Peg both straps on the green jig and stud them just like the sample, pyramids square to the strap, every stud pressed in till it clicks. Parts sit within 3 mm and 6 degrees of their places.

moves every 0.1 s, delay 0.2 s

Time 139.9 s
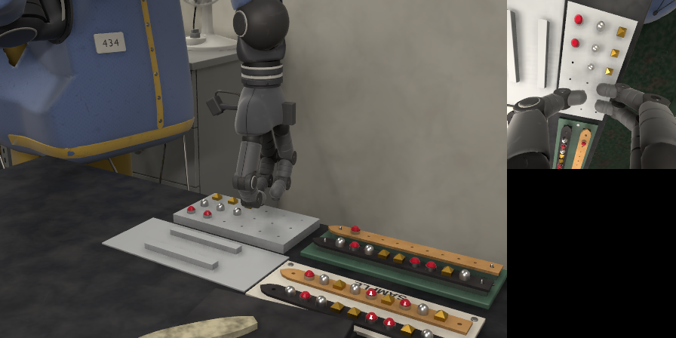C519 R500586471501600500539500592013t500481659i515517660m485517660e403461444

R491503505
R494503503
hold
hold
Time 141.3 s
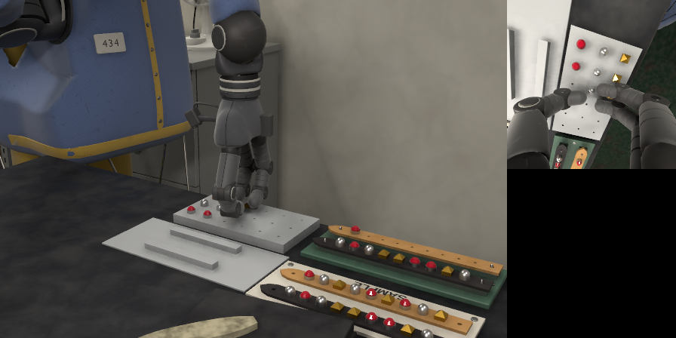C519 R494592474500600500535500594013t500481659i515517660m485517660e399464442

Rt500504500m500495500
Rt500504499i500495500m500495500
Rt500505499i500494499m500495499
Ri500494500m500495500
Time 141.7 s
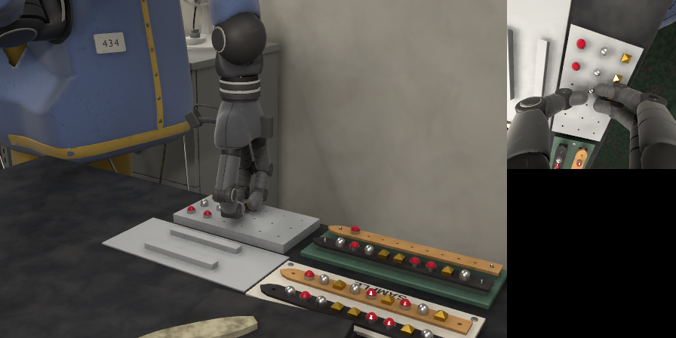C519 R494592474500600500535500594007t500484659i515514661m485513660e399464442

Rt500499500i500499500m500499500
Rt500501498i500498498m500500499
hold
Rt500503498i500497498m500498499
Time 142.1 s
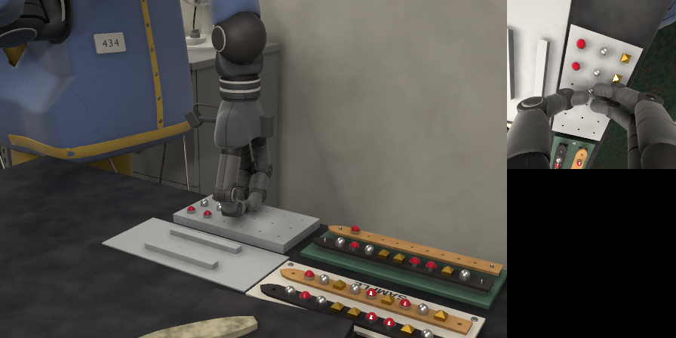C519 R494592474500600500535500594003t500485659i515512661m485509660e399464442

Rt500503499
hold
hold
hold
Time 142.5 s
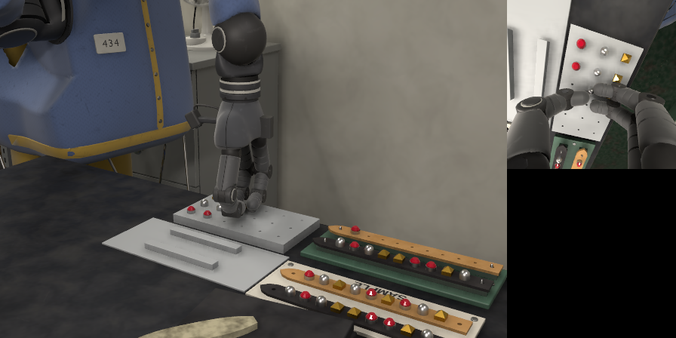C519 R494592474500600500535500594002t500485658i515512660m485508659e399464442

R500495501i500496498
R500490501
R501486501
R503485500e499493503
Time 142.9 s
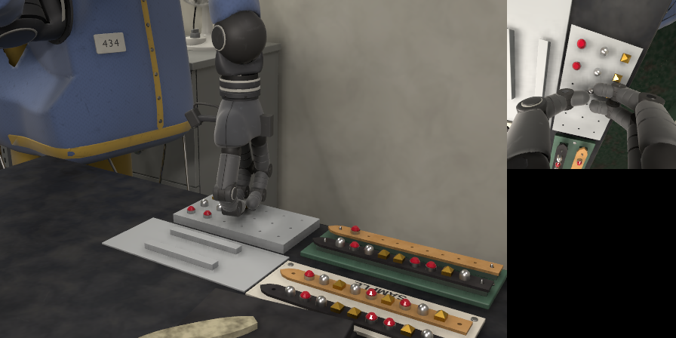C519 R494591474500600500535500594002t500486659i515512661m485508659e398464442

R510487497500501500500e504494503
R517491493500503500500e511498503
R527495487500505500500e520502503
R536498483500506500500e526505503
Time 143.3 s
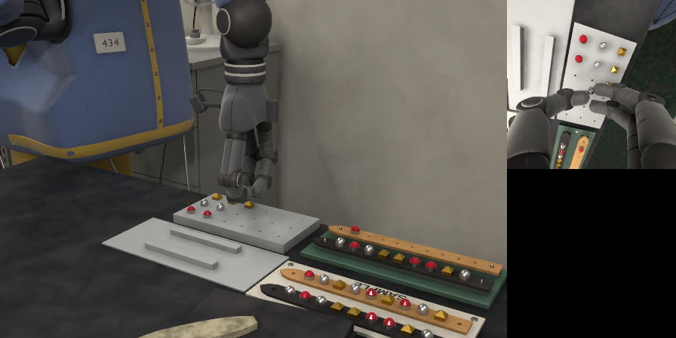C519 R497585472500600500536500593002t500486659i515512661m485508659e399460443

R539499482500506500500e530505505
R539498482500506500500e531506506
R539498482499507499500e531507506
R538499482499507499500e531507507
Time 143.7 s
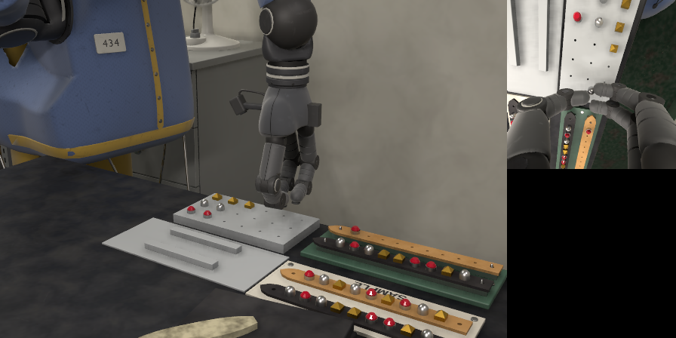C519 R513585464499600501544500590002t500486659i515512661m485508659e410461446

R539498481499506499500
R537499483499506499500
R531500486499505500500
R524500489499504500500
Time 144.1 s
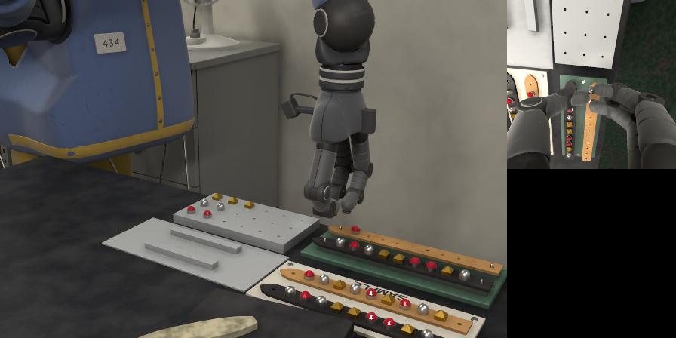C519 R530585455499600501553500585002t500486659i515512661m485508659e424463449

R517501492499503499500
R511501495499502499500
R507500497
R504500499
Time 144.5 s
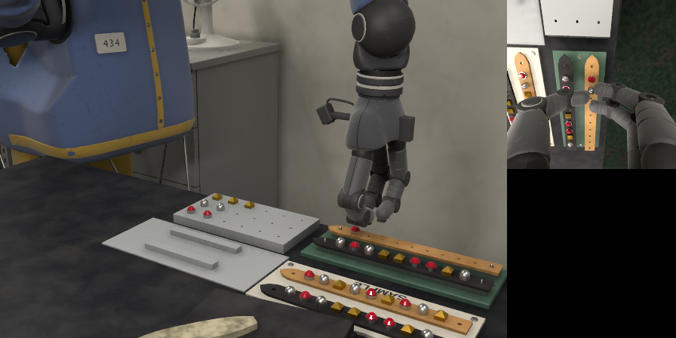C519 R540586450499600501558500582002t500486659i515512661m485508659e434467452

R502500501
hold
hold
hold
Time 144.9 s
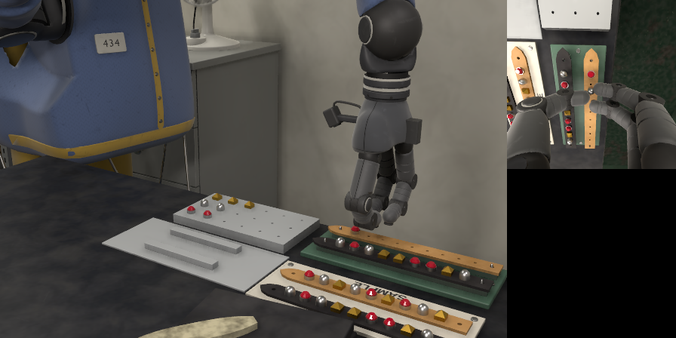C519 R542586449500600500558500581002t500486659i515512661m485508659e436468453

hold
R500499501500501500500
hold
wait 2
R498501501e501501500
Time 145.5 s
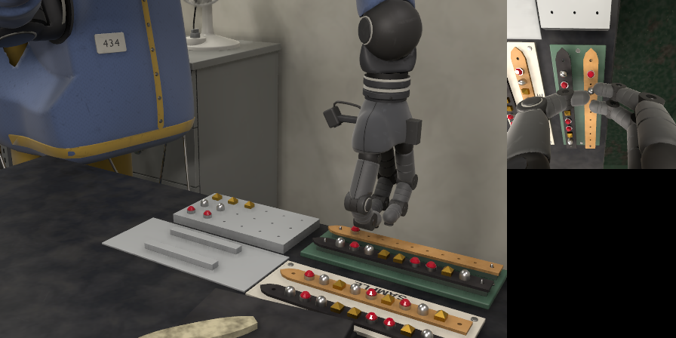C519 R542586449500600500559500581002t500486659i515512661m485508659e436468453

R497503501
R498504501
R499504501
R500503501
R500502502
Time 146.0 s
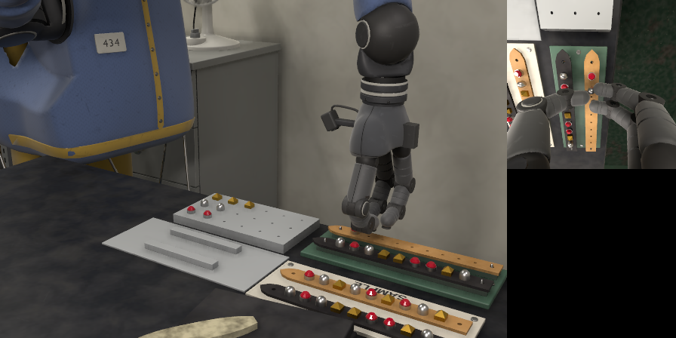C519 R541588449500600500559500581002t500486659i515512661m485508659e436468452

R500502502
R500501501
hold
hold
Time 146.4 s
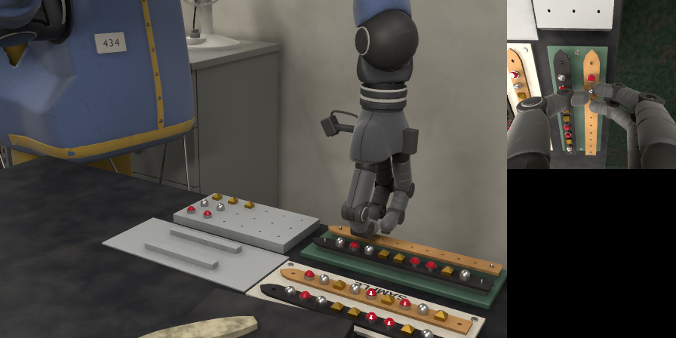C519 R541590449500600500559500581002t500486659i515512661m485508659e436469452

hold
Rt500501500i500498499
Rt500500499i500499500
Rt500498500i500502500m500502500
Rt500497500i500503500m500503500
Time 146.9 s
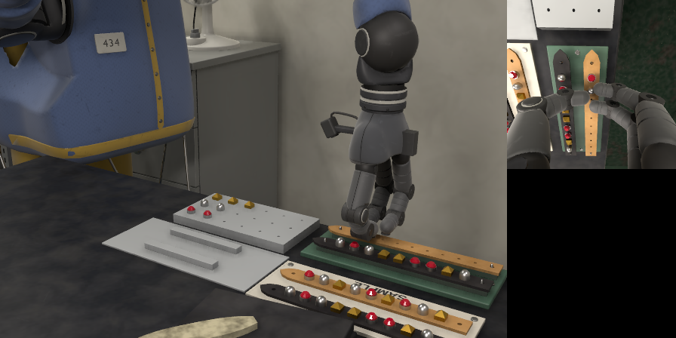C519 R541590449500600500559500581002t500486659i515512661m485508659e436469452

Rt500495500i500505500m500506500
Rt500497500m500507501
Rm500506501
Ri500501499m500504501
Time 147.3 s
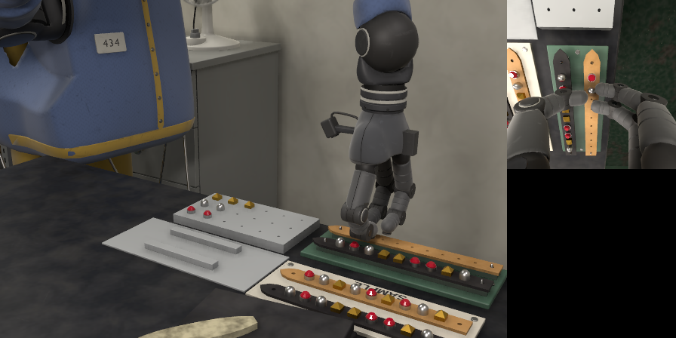C519 R541590449500600500559500581009t500482659i515515661m485511659e436469452

R500497502
R500493502
R500491505m500501500
R501493511
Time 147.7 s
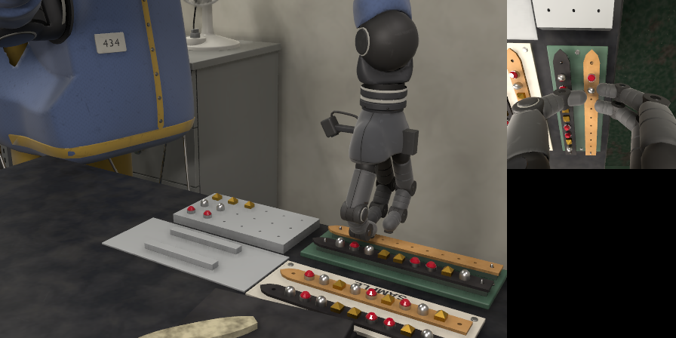C519 R541590449500600500559500581013t500481658i515517660m485516660e436469452

R501498512
R500503507
R498509501
R496516496
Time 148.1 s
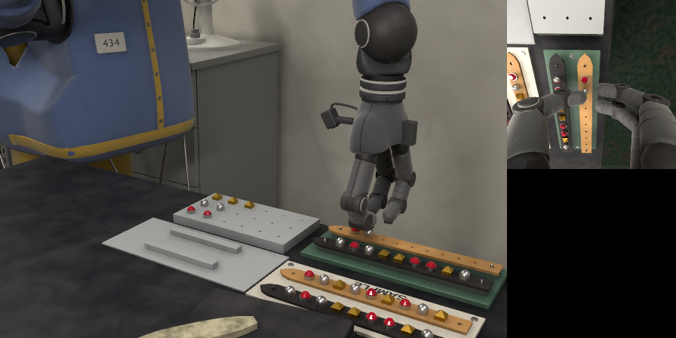C519 R541588453500600500559500581013t500481658i515517660m485517660e436468453

R496516496t500499502
R498512499
Rt500494508
R500509501t500492510
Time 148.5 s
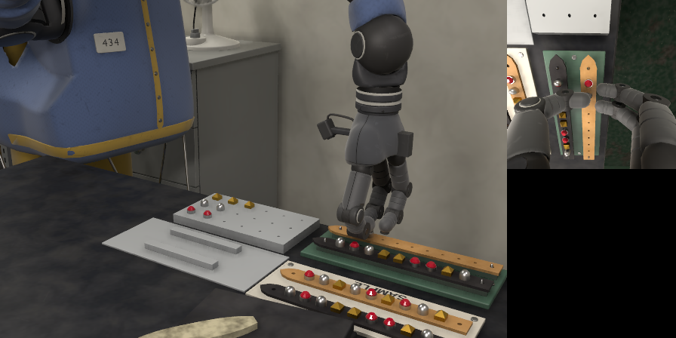C519 R540591451500600500559500581007t500487651i515517660m485517660e436470451

Rt500491511
R501503503t500489512e503501501
R504492507t500488513e504495504
R503486509t500487513e502494504
R499487507t500489509e497495501
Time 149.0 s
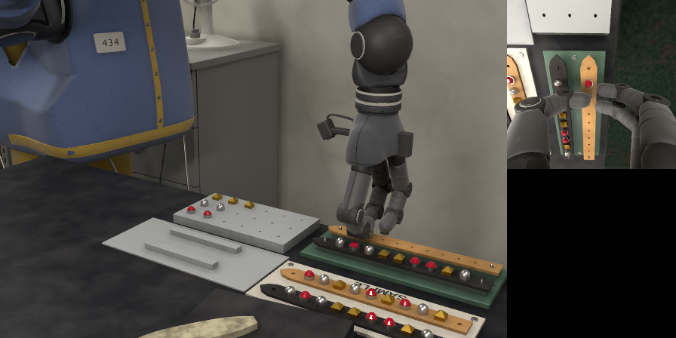C519 R540591452500600500559500581008t500486653i515517660m485517660e436470452

R491489507500499500500e492496498
R485493510500497500500t500503497e487496495
R476497517500495500500t500508493e482496493
R466498523500494500500e473495490
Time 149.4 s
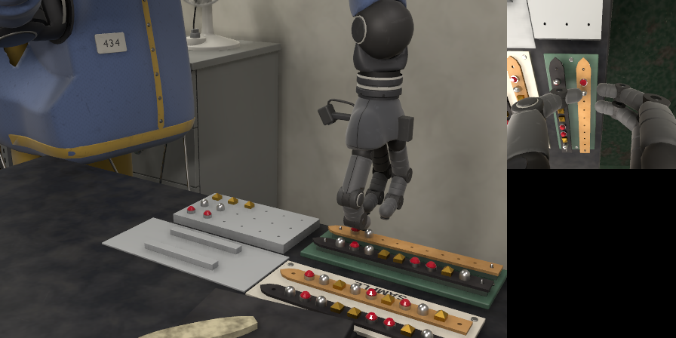C519 R539586454500600500558500581022t500473666i515517660m485517660e434466453

R460499527500493500500e469496489
R458498527500492500500e469496490
R458499528501492501500t500501499e470497491
R458499528501492501500e471497492
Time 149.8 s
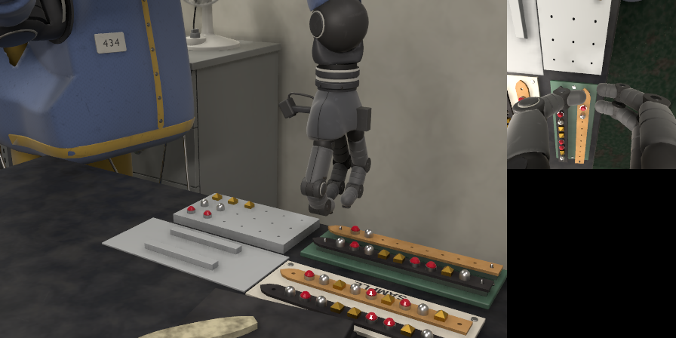C519 R525586464501600499551500586014t500480659i515517660m485517660e423463449

R463500525501493501500e475498493
R470501520501494501500
R478503515500496501500
R484504511500497501500
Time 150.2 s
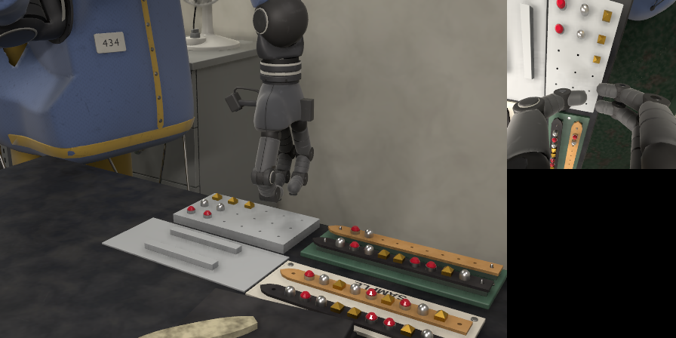C519 R507586475501600500540500592013t500481658i515517660m485517660e409461446

R490503508
R494502506
R497501503500499500500
hold
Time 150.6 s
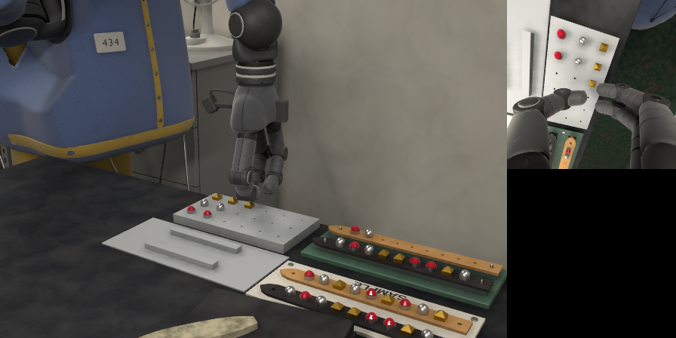C519 R499588480500600500536500593013t500482658i515517660m485517660e405461444

hold
hold
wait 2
R500503502
R499506502
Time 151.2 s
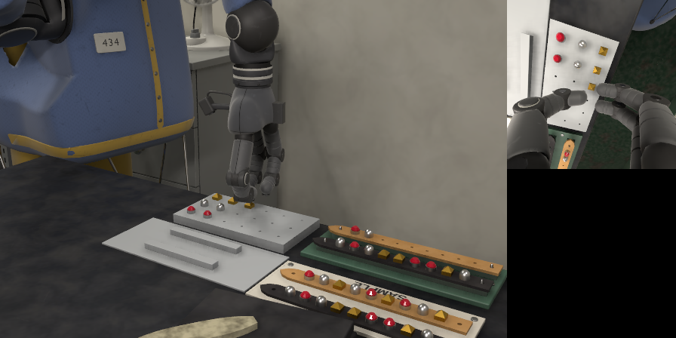C519 R498588481500600500535500594013t500482658i515517660m485517660e404462444

R499507502
R500507501
R500504501
hold
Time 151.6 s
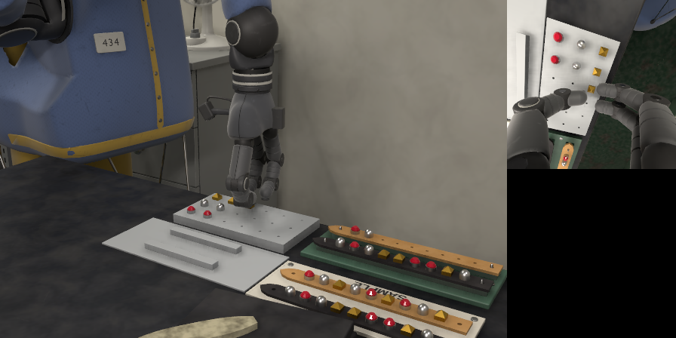C519 R498591481500600500535500594013t500482658i515517660m485517660e405463443

R500498502500500500500
Rt500504500i500496500m500496500
R500499501i500495500m500495500
Rt500504500
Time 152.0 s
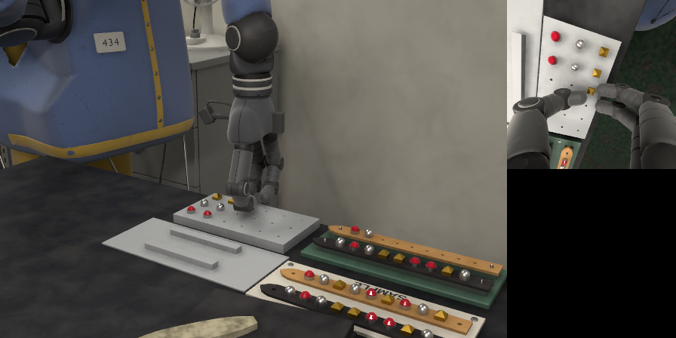C519 R498592481500600500535500594013t500482658i515517660m485517660e405464443

Rt500504500i500495500m500495500
Rt500500501i500499500m500495500
Rt500499500i500501500m500495500
Rt500501499i500499499m500500499
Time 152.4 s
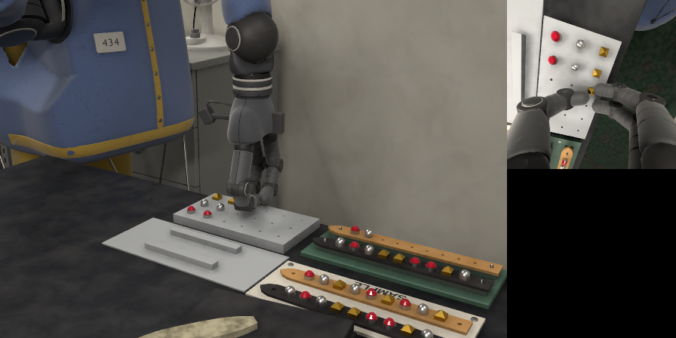C519 R498592481500600500535500594004t500485659i515513660m485511660e405464443

Rt500503498i500497499m500500499
hold
hold
R500495501e499497502
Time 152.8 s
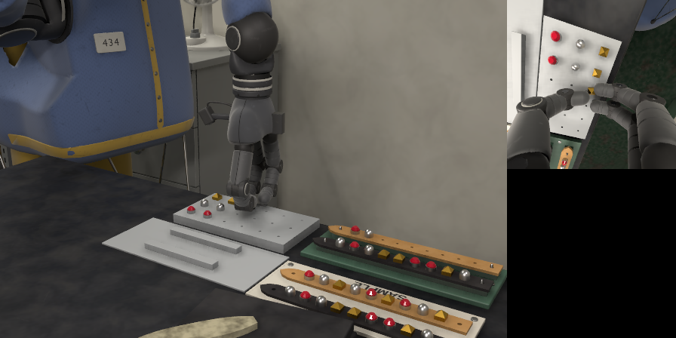C519 R498592481500600500535500594003t500486659i515513660m485509659e405464443

R500491501
R501486501i500496498
R503485499
R509487494500502500500
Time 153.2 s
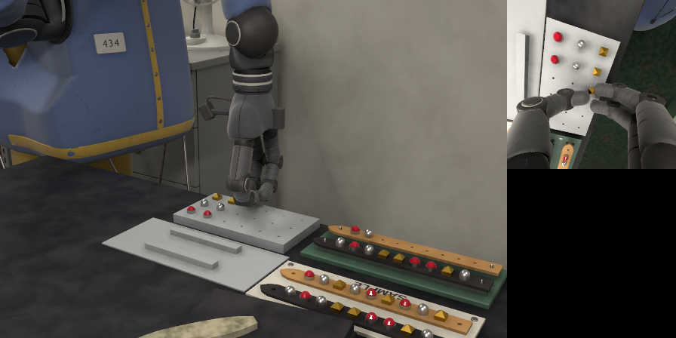C519 R498590481500600500535500594003t500486658i515513661m485509659e405462444

R517489489500503500500
R527494482500504501500e517500504
R536497475500506500500e525503505
R539499473500507500500e527506505
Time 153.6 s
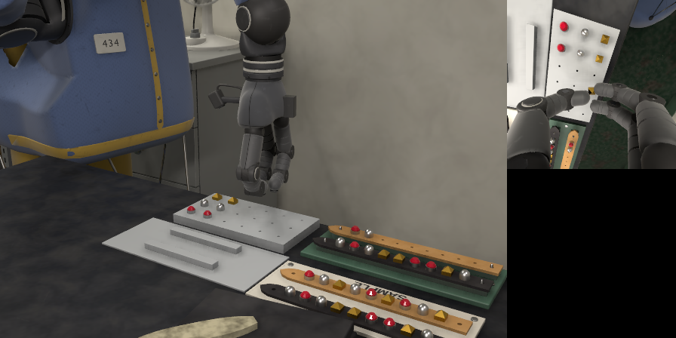C519 R504585477500600500538500593003t500486658i515513661m485509659e406461445

R538499473499507500500e528507505
R538499473499506499500e529508506
R538498473499506499500e529508507
R538499473499507499500e531510508
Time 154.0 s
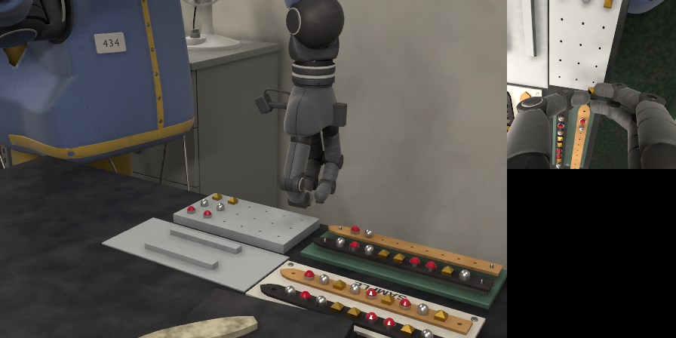C519 R521585464499600501547500588003t500486658i515513661m485509659e418462448

R538499474499507499500e532511509
R532499478499505499500e528509509
R524500483499504499500
R517501488499503499500
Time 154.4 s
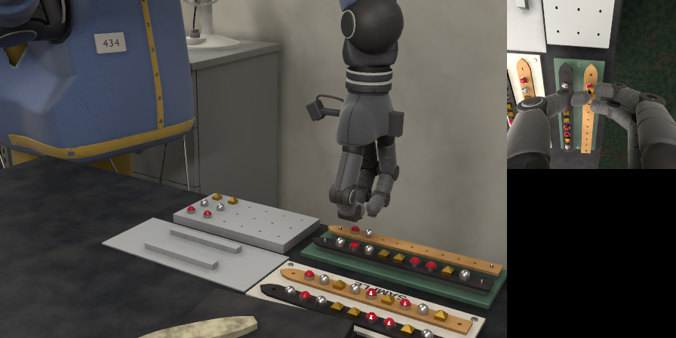C519 R538585452499600501555499583003t500486658i515513661m485509659e432465452

R511502492499502500500
R507502495
R504501498
hold
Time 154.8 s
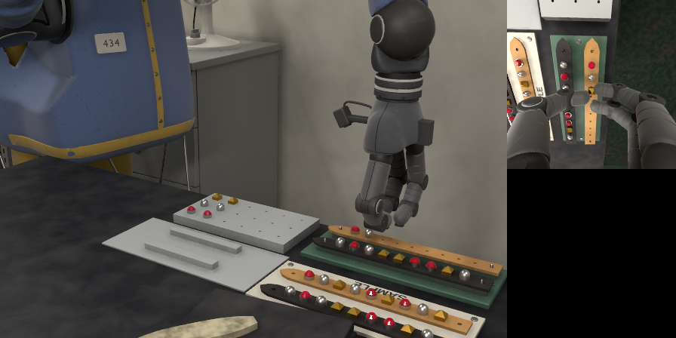C519 R545586446499600501559500581003t500486658i515513661m485509659e439468454

hold
R500498501
hold
hold
hold
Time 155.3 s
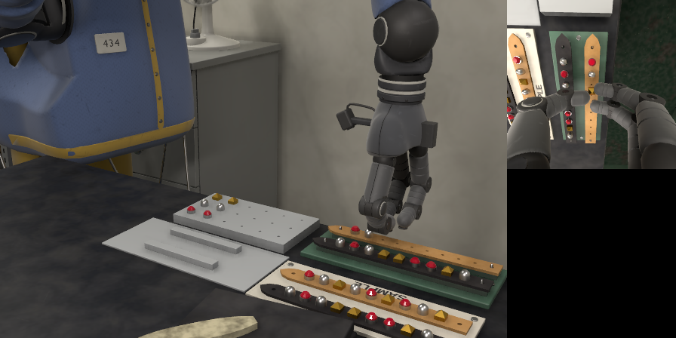C519 R546586446500600500559500581003t500486658i515513661m485509659e440468455

hold
R499502502500501500500
R498505503500502500500
R498505502
R499503501t500502500i500495497
R500502501
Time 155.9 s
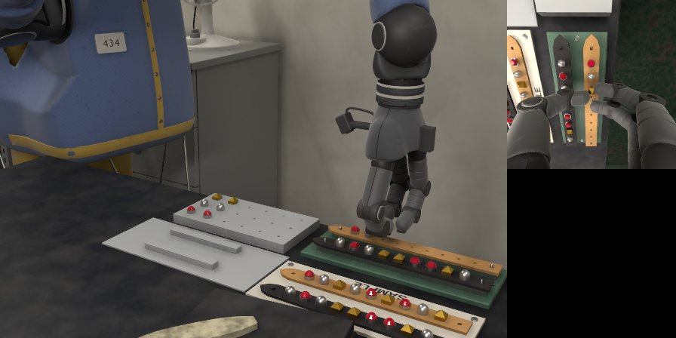C519 R545588446500600500560500580003t500486658i515513661m485509659e440469454

R500502502
R500501502
R500501501
hold
